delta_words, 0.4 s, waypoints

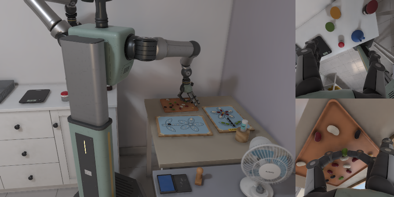R 296 819 1619, 5 100 -4, 81 -7 -59, 11, tips 0 -15 128, 23 94 136, 0 13 130, -23 94 136. L -509 412 1702, 0 100 0, 91 0 -42, 126, tips 0 76 145, 23 -74 147, 0 -74 147, -23 -74 147. Base. Camera 839, 1 44 90, 100 -1 0

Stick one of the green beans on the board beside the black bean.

R left 24 up 21 near 47 ccw 1 tipright 1 close 11t500503499i500491506m500495498r500497502 L near 1 tipaway 0 B500500500
